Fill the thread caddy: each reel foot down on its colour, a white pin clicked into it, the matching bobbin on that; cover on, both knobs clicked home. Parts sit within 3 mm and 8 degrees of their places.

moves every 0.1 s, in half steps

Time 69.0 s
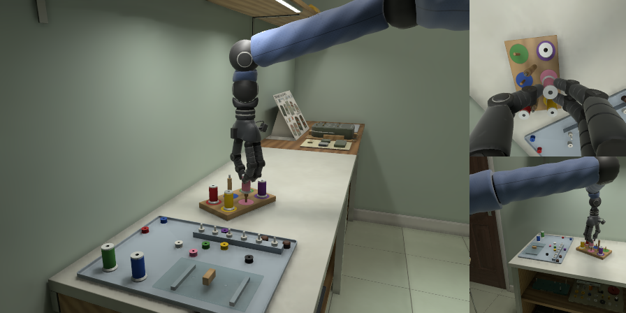C515 R508588512500600500554500416014t500482676i515520678m485519678e608467481

R501506498
R502508496
R502506496
R502506496
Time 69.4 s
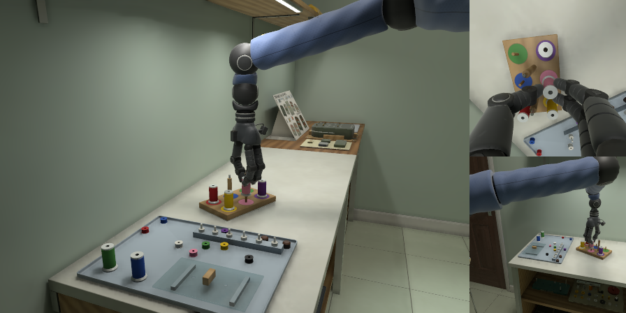C515 R508591512500600500554500416014t500482676i515520678m485519678e607468481

R501506498
R501506498
R502506496
R502506496
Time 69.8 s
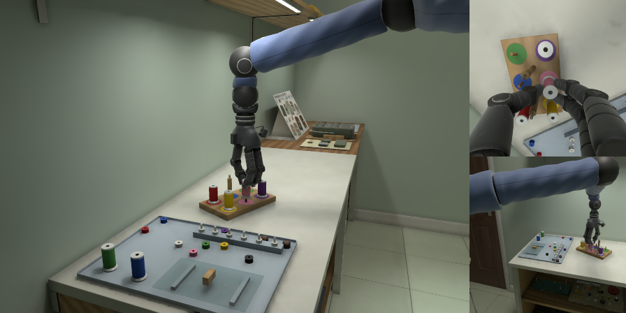C515 R508593512500600500554500416014t500482676i515520678m485519678e607469481

R502508496t500510496i500490496
R501508498
R501506498
R502506496
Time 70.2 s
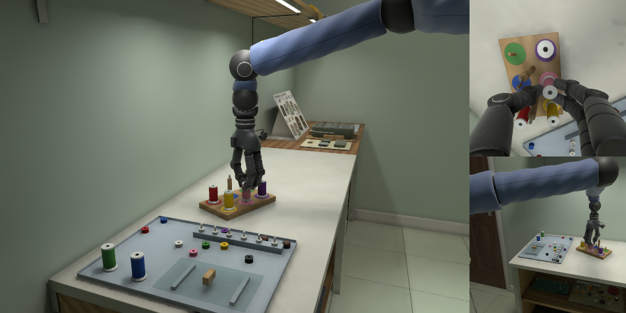C515 R508595512500600500554500416014t500482676i515519677m485519678e606470481

R502506496
R502506496
R501506498
R502506496
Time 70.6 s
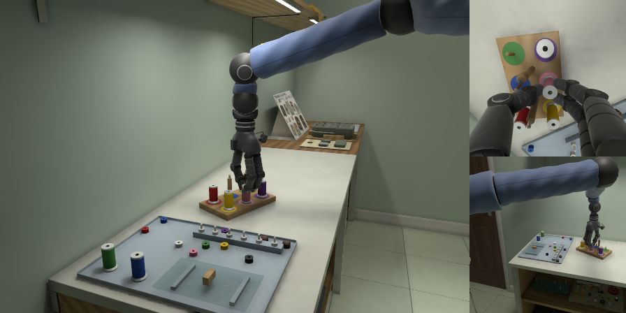C515 R508597512500600500554500416014t500482676i515519677m485519677e606471482

hold
R501496498
R501496498
hold
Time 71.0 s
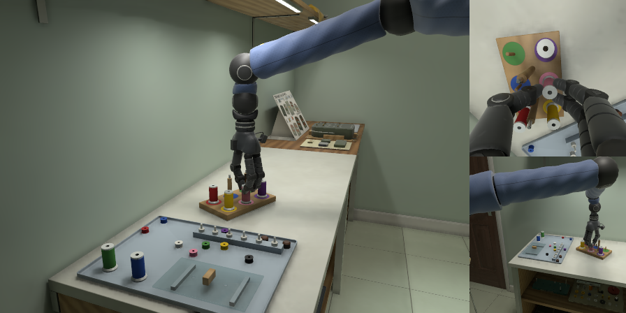C515 R508597512500600500554500416014t500482676i515519677m485519677e606471482

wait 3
Rt500508497i500494498m500493498
Rt500503499i500498499m500498499
Rt500499500i500501500m500501500
Rt500498500i500502500m500502500
Rt500497500i500503500m500503500
Rt500496500i500504500m500504500
Rt500493500i500507500m500507500
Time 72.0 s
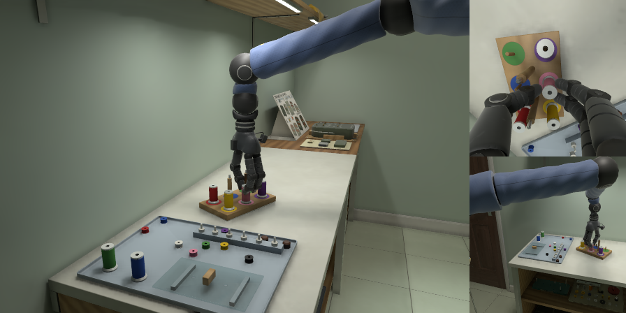C515 R508597512500600500554500416022t500478677i515522677m485522678e606471482

R502496496i500504501m500504501
hold
Rt500499500
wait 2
R501482498
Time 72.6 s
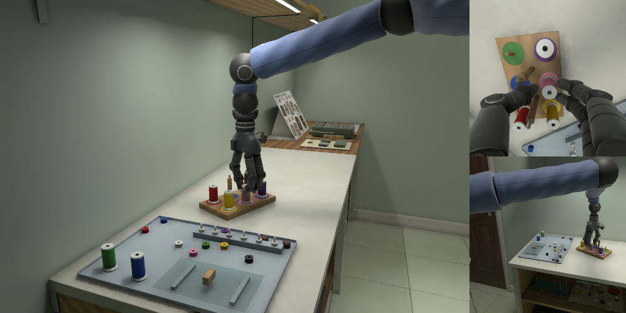C515 R508597512500600500554500416031t500472677i515526678m485526678e606471482

R502466496
R501446494500506500500
R497432488500512500500t500499500i500501500m500501500
R484426471500520500500
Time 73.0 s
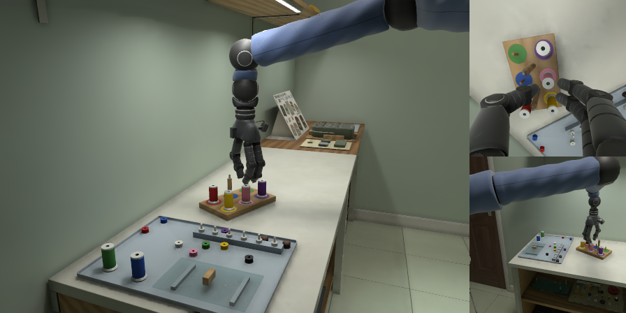C515 R507586510499600500549500413032t500472677i515526678m485526678e608468482

R470426454500528500500
R456434431501534498500e463474490
R449448417499538497500e453476488
R443462407498538499500e447484487
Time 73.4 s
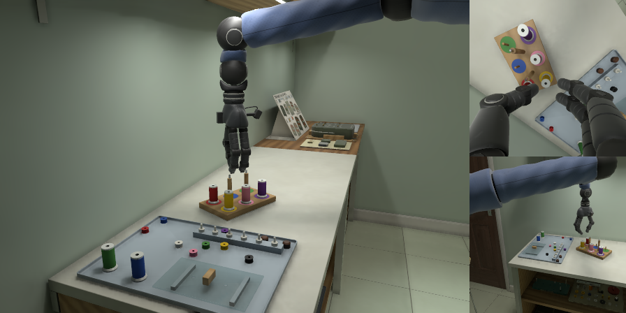C515 R498574496499600500526500403033t500472677i515527678m485527679e604463480

R440474404500538500500e440494487
R439484401500538500500e437496485
R439490399498538499500e436492483
R439494399498536499500e430478476
